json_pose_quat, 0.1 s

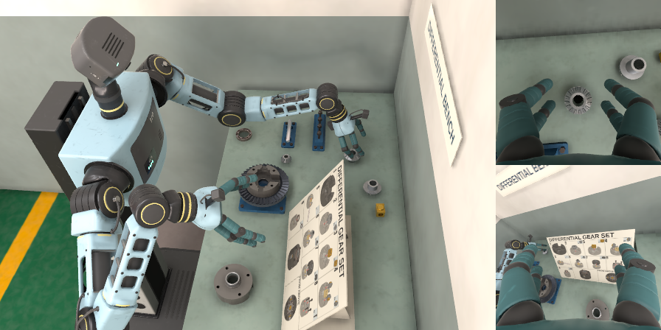R 434 -248 428, 80 37 -48, 22 -92 -33, 112, tips 19 -66 131, 19 66 131, -19 66 131, -19 -66 131. L 687 296 79, 48 -4 -87, -8 -100 0, 72, tips 19 44 131, 19 -44 131, -19 -44 131, -19 44 131. Base. Camera 577 -806 1223, -16 64 -75, 99 15 -8
{"right": {"position": [0.434, -0.248, 0.428], "rotation": [0.203, -0.860, -0.018, -0.468], "gripper": 0.112, "thumb": [0.019, -0.066, 0.131], "index": [0.019, 0.066, 0.131], "middle": [-0.019, 0.066, 0.131], "ring": [-0.019, -0.066, 0.131]}, "left": {"position": [0.687, 0.296, 0.079], "rotation": [0.009, 0.967, -0.037, 0.251], "gripper": 0.072, "thumb": [0.019, 0.044, 0.131], "index": [0.019, -0.044, 0.131], "middle": [-0.019, -0.044, 0.131], "ring": [-0.019, 0.044, 0.131]}, "base": [0.000, 0.000, 0.000]}

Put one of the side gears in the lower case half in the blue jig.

{"right": {"rotation": [0.203, -0.859, -0.018, -0.469]}, "left": {"position": [0.690, 0.297, 0.051], "rotation": [0.009, 0.967, -0.038, 0.251], "gripper": 0.064, "thumb": [0.019, 0.040, 0.131], "index": [0.019, -0.037, 0.131], "middle": [-0.019, -0.037, 0.131], "ring": [-0.019, 0.037, 0.131]}}
